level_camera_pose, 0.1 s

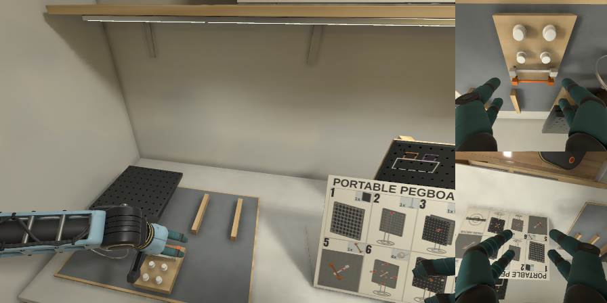R 318 331 142, 2 94 34, -100 0 4, 55, tips 19 -36 131, 19 35 131, -19 36 131, -19 -36 131. L -177 546 350, 9 90 43, -98 1 19, 94, tips 19 55 131, 19 -55 131, -19 -56 131, -19 55 131. Base. Head 21 34. Camera 1485, 0 57 82, 100 0 0
R579583286502594534400500504055t500500500i500500500m500500500r500500500 L456637338509590543402501519094t500500500i500500500m500500500r500500500 B500500500 E500500

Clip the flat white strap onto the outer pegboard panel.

R579583286501594534400500504056 L455639338508590543402500518094t500500499i500500501r500501500
